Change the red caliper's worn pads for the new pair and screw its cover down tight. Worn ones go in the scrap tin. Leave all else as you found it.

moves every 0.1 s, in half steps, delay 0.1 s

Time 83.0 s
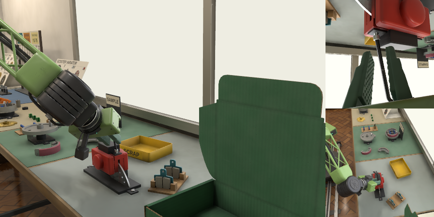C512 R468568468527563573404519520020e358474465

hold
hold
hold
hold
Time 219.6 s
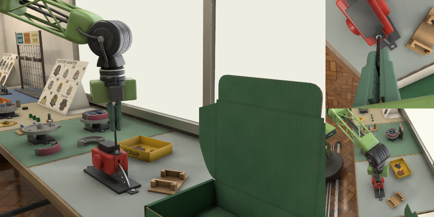C512 R468562464500600503597499526004e361467489

R496500500500580500500
R495500502500580500500
R495500502500578500500
R496500503500576500500
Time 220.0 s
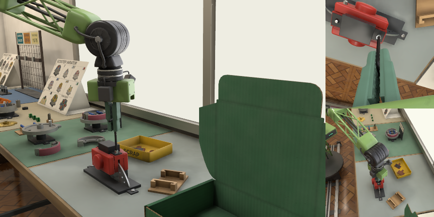C512 R467562464501600503596500473004e359465490

R496500503500578500500
R495500504500580500500
R497500505500580500500
R498500503500576500500
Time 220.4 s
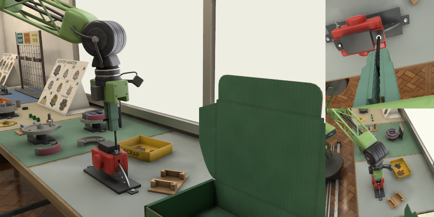C512 R466562464503600501559499419004e358463491

R498500503500562500500
R499500502500544500500
R499496502500518500500
R500492500500494500500
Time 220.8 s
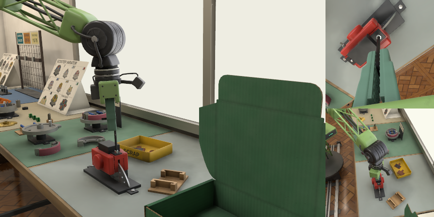C512 R466562465504600500520499402004e357462492

R500488500500488500500
R500490500
hold
hold
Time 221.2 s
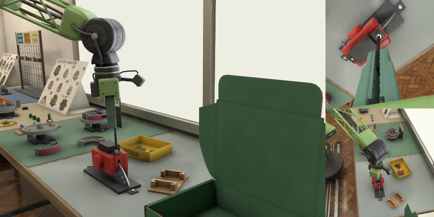C512 R466560465503600500520499402004e357462492

hold
R501500498500482500500
R502500497500460500500
R502500497500440500500
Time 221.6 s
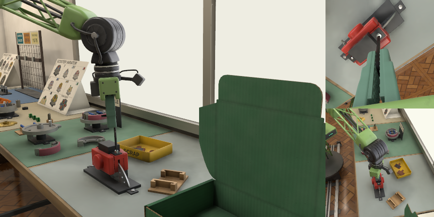C512 R466560465503600500525499403004e357462491

R502500497500426500500
R503500495500420500500
R505500496500420500500
R504500497500420500500
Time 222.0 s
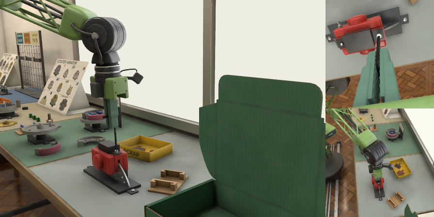C512 R467560464503600502570499429004e358463490

R504500497500420500500
R505500498500418500500
R505500498500418500500
R504500500500418500500
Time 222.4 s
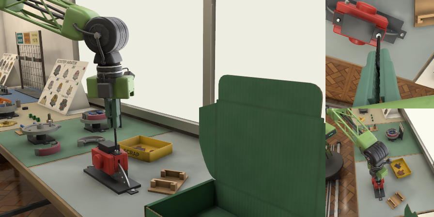C512 R468560464501600503598499481004e359465490

R504500500500420500500
R505500503500420500500
R505500503500418500500
R503500502500418500500
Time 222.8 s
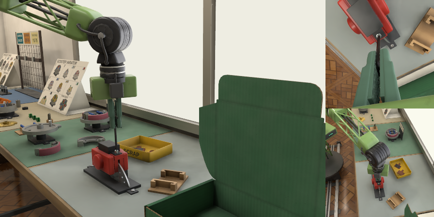C512 R469560464500600503594499534004e361467490

R503500504500418500500
R503500504500418500500
R503500504500420500500
R503500504500420500500
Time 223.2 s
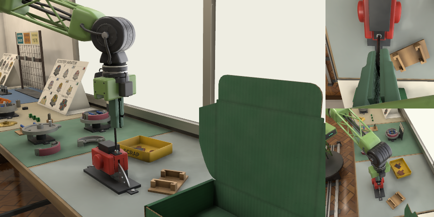C512 R469560465498600502551499586004e362468490

R502500505500418500500
R501500507500418500500
R499500506500418500500
R499500506500418500500
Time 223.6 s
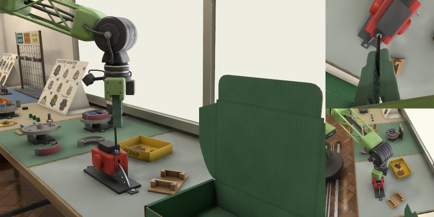C512 R470560466497600501492499600004e363469491

R498500503500420500500
R498500503498420499500
R496500503498418499500
R496500503500418500500
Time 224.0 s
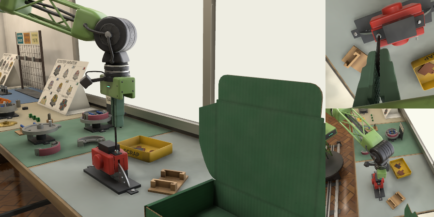C512 R469560467497600499437499577004e362468493

R495500502500420500500
R495498502500420500500
R495498502500418500500
R496500500500418500500
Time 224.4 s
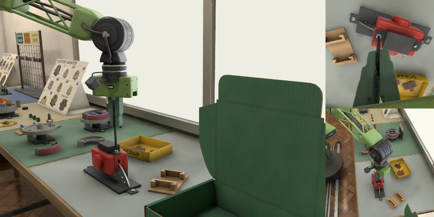C512 R468560467499600497404500527004e360465493

R496500500500418500500
R496500500500418500500
R497502498500422500500
R497500498500434500500
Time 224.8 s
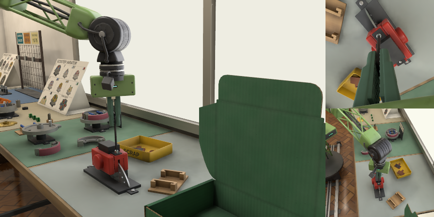C512 R467560467500600497406499466004e359464494

R497498498500450500500
R498498499500474500500
R500500500500492500500
hold
